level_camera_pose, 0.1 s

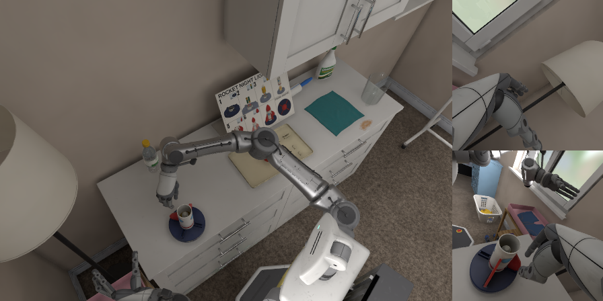R -186 1173 536, 8 99 -7, -29 -5 -96, 12, tips 15 30 134, 16 70 136, 7 47 80, -11 44 71. L -319 1014 253, -49 -5 87, 87 3 49, 104, tips 9 10 133, 25 -112 135, 7 -113 135, -11 -113 131. Base. Camera 1333, 2 83 56, 100 -2 0
R454793384508599493471495404012t500500500i500500500m500500500r500500500 L420753313451495587587503549104t500500500i500500500m500500500r500500500 B500500500

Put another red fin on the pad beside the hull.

R457788395499600502474501404012t501501500r500500499
